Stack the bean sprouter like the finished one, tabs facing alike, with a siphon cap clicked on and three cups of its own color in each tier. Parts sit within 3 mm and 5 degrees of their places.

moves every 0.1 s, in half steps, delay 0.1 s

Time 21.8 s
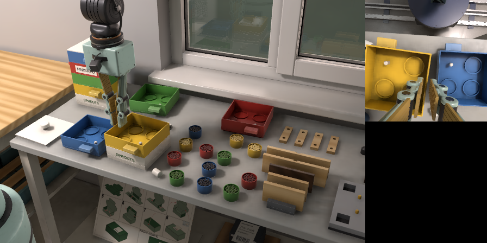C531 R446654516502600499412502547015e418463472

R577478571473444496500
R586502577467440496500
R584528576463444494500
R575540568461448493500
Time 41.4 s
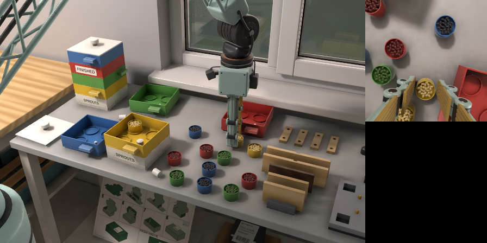C531 R534674514501600500527500596041e476494474

hold
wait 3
R500480500
R496458500500498500500
R470434497500490500500
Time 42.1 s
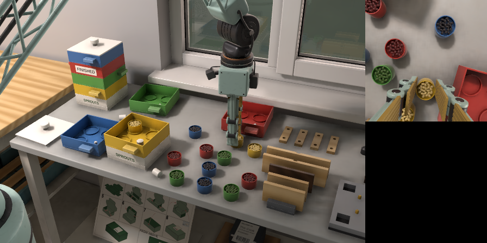C531 R534671514501600500526500596040e473492472

R442426497497482501500
R415426494497476501500
R400436491499474502500
R392450490498474504500
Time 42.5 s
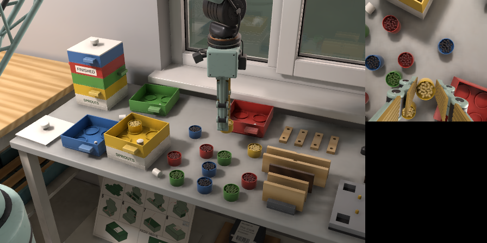C531 R520656513502600500513499599040e457478467

R387456492498474504500
R384466493497474505500
R382472489497474505500
R382484489497476505500
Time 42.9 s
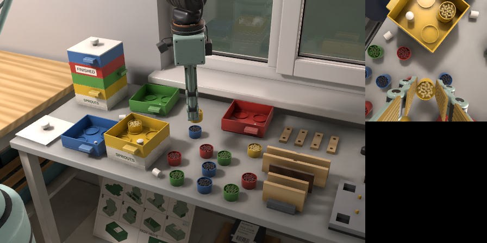C531 R496647511503600501493500600040e439467463

R383496490499476506500
R400512493499478506500
R424524493499482506500
R460520497500490504500
